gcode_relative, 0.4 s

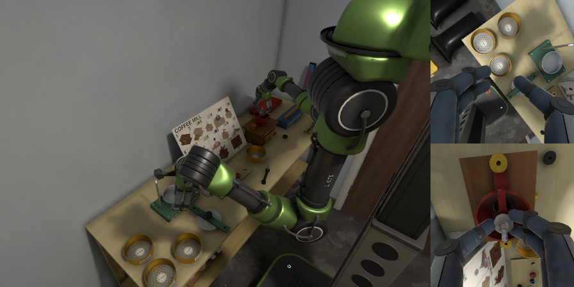R 619 -437 978, -2 -2 -100, -100 0 2, 17, tips 0 -17 145, 12 17 146, -12 16 146. L 401 396 1157, 26 15 -95, 75 -65 10, 30, tips 0 24 146, 12 -23 147, -12 -23 147. Base. Camera -14 707 1765, 51 -59 -62, -76 -65 -1

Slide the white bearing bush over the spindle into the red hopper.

T1 G91 G1 X-0.4 Y-0.1 Z-0.8 A0.0 B0.0 C0.0 S1.7
T2 G91 G1 X0.0 Y0.0 Z0.0 A0.0 B0.0 C0.0 S30.2
